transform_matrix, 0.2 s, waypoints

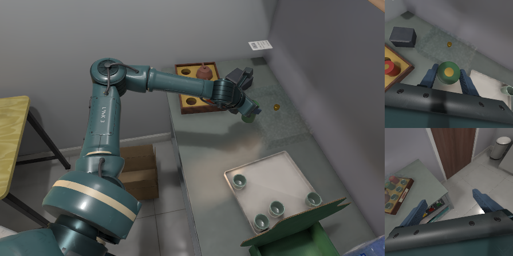R 455 -351 934, 77 2 -63, 3 -100 1, 110. L 292 731 854, 44 58 -69, 80 -60 -1, 51. Base. Camera 275 107 1479, -18 58 -79, 95 33 2
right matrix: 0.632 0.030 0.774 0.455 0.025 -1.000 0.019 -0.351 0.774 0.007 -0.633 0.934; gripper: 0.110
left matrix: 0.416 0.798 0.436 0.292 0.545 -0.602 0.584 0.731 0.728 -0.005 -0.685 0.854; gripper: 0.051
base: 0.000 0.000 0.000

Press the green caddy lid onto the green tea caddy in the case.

right matrix: 0.633 0.030 0.774 0.455 0.025 -1.000 0.019 -0.351 0.774 0.007 -0.633 0.934
left matrix: 0.341 0.870 0.356 0.251 0.594 -0.493 0.636 0.772 0.728 -0.005 -0.685 0.856; gripper: 0.041
base: 0.000 -0.001 -0.001
